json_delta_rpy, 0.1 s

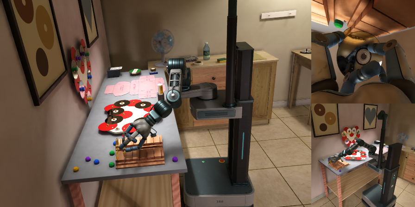R 528 575 87, 76 36 -54, -9 88 46, 115, tips 0 -67 157, 28 0 158, 0 68 159, 23 0 98. Base. Camera 240 1659 793, 9 -91 -41, -99 -6 -9

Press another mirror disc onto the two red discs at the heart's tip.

{"arm": {"position": {"x": -11.9, "y": -10.4, "z": 11.4}, "rotation": {"roll": 1.8, "pitch": 2.3, "yaw": 0.0}, "grip": 0.62, "thumb": {"thumb_x": 0.0, "thumb_y": 2.2, "thumb_z": 0.0}, "middle": {"middle_x": 0.0, "middle_y": -2.4, "middle_z": -0.1}, "ring": {"ring_x": 0.3, "ring_y": 0.0, "ring_z": 0.9}}}
